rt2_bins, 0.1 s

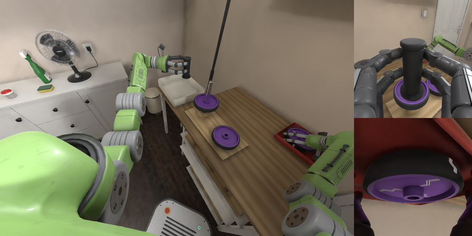R 709 -509 25, 55 -3 -84, 5 100 -1, 126, tips 19 -91 135, 18 91 135, -18 93 135, -18 -93 135. L 689 218 360, 19 -98 0, -98 -19 0, 25, tips 18 20 146, 18 -21 145, -18 -21 145, -18 20 145. Base. Camera 108 30 636, 61 25 -75, 38 -92 0

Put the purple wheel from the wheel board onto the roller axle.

0 127 128 132 128 128 128 0 128 128 128 128 128 128 128 128 128 128 128 128 128 128 128 128 128 128 235 128 128 128 128 128 128 128 128 128 128 128 128 128 128 128
